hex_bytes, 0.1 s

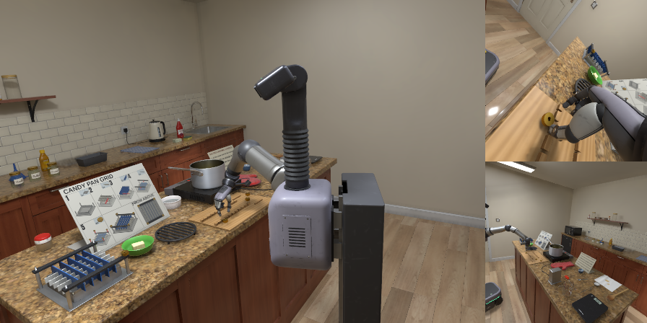R -128 595 1387, 0 100 0, -71 0 -71, 24, tips 12 14 104, 13 65 105, 6 36 62, -8 34 55. Base. Camera 657, -2 26 97, 100 8 0

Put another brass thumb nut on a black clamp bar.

7FF801859800800800B3F800800800800800800800800800800800800800800800
